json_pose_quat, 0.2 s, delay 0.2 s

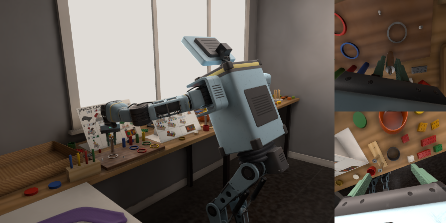R 449 -353 200, 0 0 -100, -16 -99 0, 110. L 532 534 79, 0 -1 -100, 44 90 -1, 27. Base. Camera -744 1248 584, 72 -66 -22, -68 -73 -4
{"right": {"position": [0.449, -0.353, 0.200], "rotation": [0.000, 0.997, -0.082, 0.000], "gripper": 0.110}, "left": {"position": [0.532, 0.534, 0.079], "rotation": [0.001, 0.228, 0.974, -0.004], "gripper": 0.027}, "base": [0.000, 0.000, 0.000]}

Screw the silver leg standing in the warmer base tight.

{"left": {"position": [0.532, 0.534, 0.078], "rotation": [0.002, 0.221, 0.975, -0.003], "gripper": 0.012}}
